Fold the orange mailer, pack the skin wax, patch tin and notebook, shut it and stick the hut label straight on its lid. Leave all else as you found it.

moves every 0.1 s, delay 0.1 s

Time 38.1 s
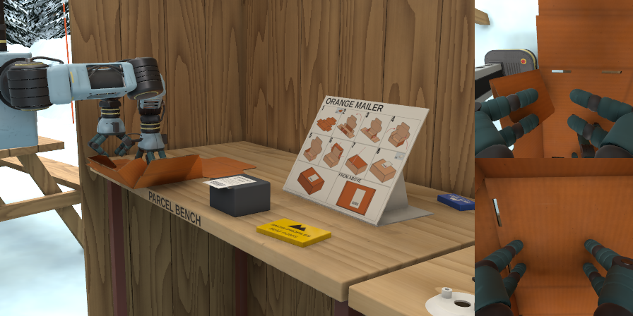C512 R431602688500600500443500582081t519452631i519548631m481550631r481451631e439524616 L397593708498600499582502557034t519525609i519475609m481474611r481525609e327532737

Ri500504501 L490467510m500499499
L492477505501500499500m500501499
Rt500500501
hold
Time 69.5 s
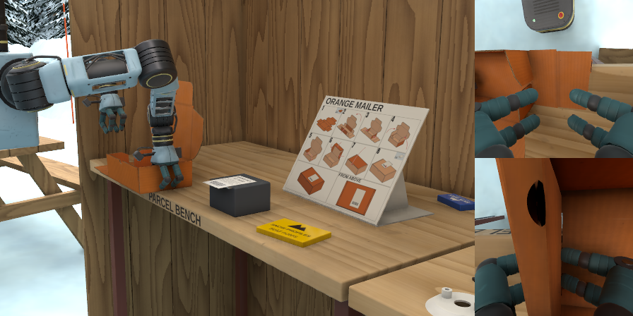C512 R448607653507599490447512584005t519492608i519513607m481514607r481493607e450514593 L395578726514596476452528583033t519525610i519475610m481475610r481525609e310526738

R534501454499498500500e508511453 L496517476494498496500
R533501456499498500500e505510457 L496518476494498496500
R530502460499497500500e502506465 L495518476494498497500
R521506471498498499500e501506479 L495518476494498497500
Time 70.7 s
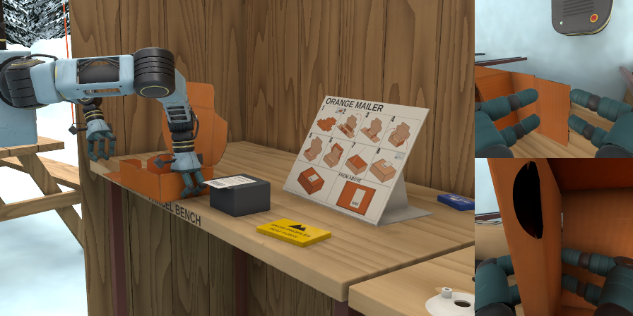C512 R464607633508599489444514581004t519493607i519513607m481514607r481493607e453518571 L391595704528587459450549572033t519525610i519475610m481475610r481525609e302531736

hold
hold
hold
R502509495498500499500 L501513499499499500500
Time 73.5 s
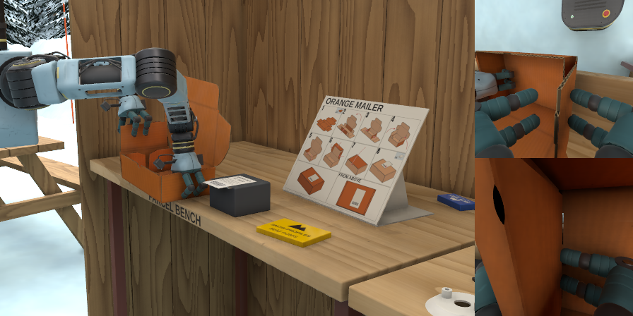C512 R465608633510599487444516581004t519492607i519513605m481513605r481493606e453518572 L421574680523592469446539574034t519525609i519475610m481475610r481525609e345523732

L457518559490500493500
L462510551e438505506
L469500541t500500501e454497502
L481494525
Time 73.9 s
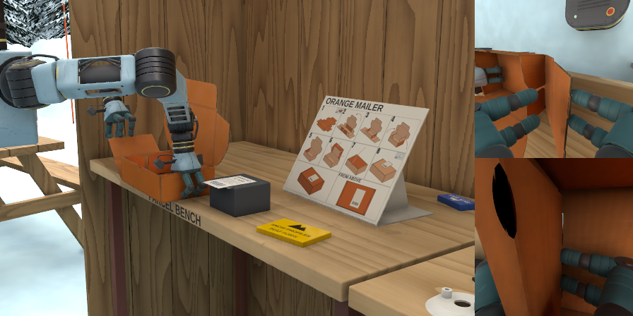C512 R465608633510599486444517581004t519492607i519513605m481513605r481493606e453518572 L407578699530586459449551569033t519525609i519475610m481475610r481525609e318529738

L491496512
L498498503
hold
hold
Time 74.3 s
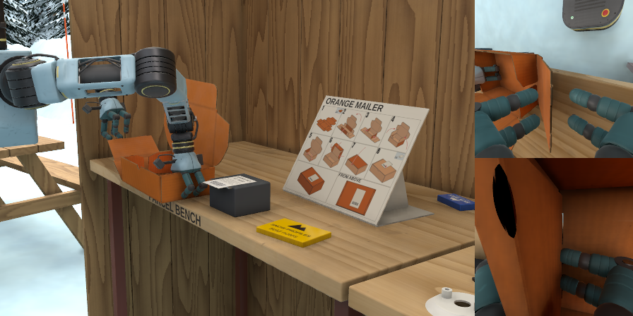C512 R465608633510599486444517581004t519492607i519513605m481513605r481493606e453518573 L404577704530586459449551569033t519525610i519475610m481475610r481525609e312528738

hold
hold
hold
hold
L501500497
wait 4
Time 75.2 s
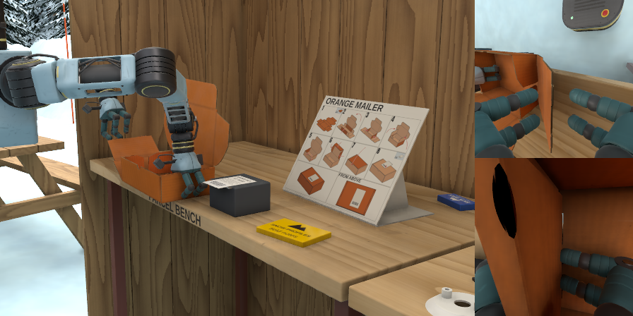C512 R465608633510599486444517581004t519492607i519513605m481513605r481493606e453518573 L404577703530586459449551569033t519525610i519475610m481475610r481525609e312528738

R500505497t500502499i500498500m500498500r500502499 L496492505t500511509i500488510m500488510r500512510
R500502497t500501500i500501500m500501500r500501500 L493486514499500499500m500487510
R500496498502500502500t500498500i500502500m500502500r500498500 L493487528496500497500t500511507
R499491499504500503500t500496500i500504500m500504500r500496500 L497495539493501495500t500505503
R498490501508499505500t500496500 L500503542491501493500
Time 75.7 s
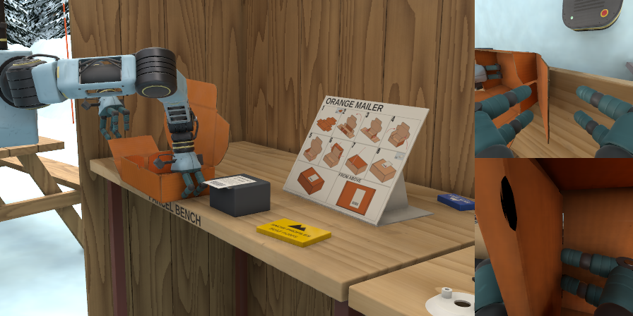C512 R465608633510599486444517581006t519492607i519514605m481515605r481492607e453518572 L402574707531585458450553569055t519535618i519464618m481464619r481536618e309527738

R497492504510499507500i500502500m500502500 L502506537491501493500
R497497503509499506500t500496500i500500501m500500501r500496500 L501505525494501495500
Rt500497501i500498502m500497502r500497501 L501503512
Rm500497501
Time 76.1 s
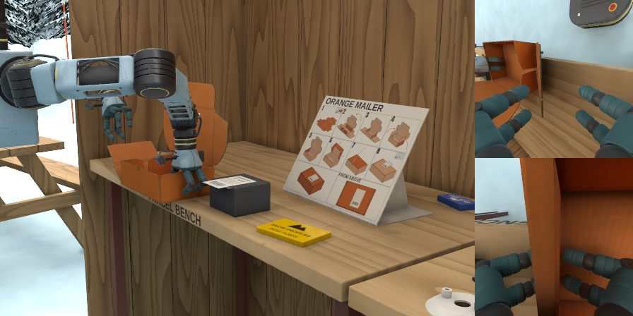C512 R464605634503600495443506582013t519487607i519517605m481517606r481488607e453518567 L403575720536578449455563564059t519538620i519463619m481463620r481537619e307529737

Rt500499501m500498501r500498501
R499499499t500499500i500500501m500500501r500498501
Rt500498501i500501502m500501502
Rm500502502r500499501
Ri500501501r500499501
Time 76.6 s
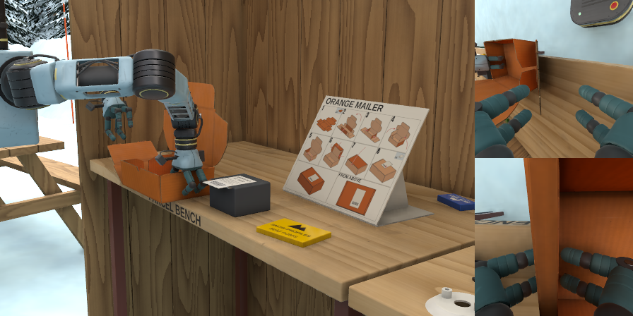C512 R464605634502600497442503582015t519484609i519516608m481516608r481484608e453518566 L403575721536578448455563563059t519538620i519463619m481463620r481537619e307529737

L498500499
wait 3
L499499499
hold
hold
R499503499t500505500i500495500m500495500r500505500
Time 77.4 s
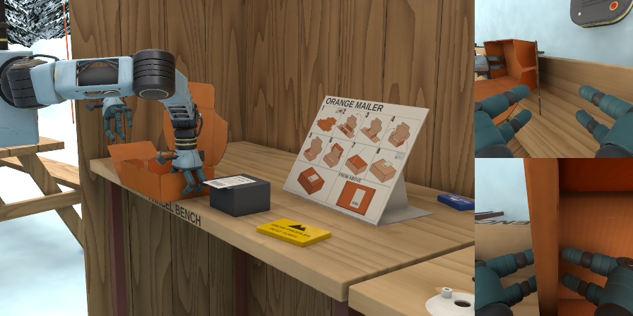C512 R464605634502600497442503582017t519483609i519516609m481517609r481484609e453518566 L402575721536578448455563563059t519538620i519463619m481463620r481537619e306529737

R499506498 L499502499
R499511498t500505500m500495500 L499513498499500500500
R500514498t500505500i500495500m500495500r500505500 L500527497499500499500
R499512499t500500499i500499500m500499500r500501500 L501540496
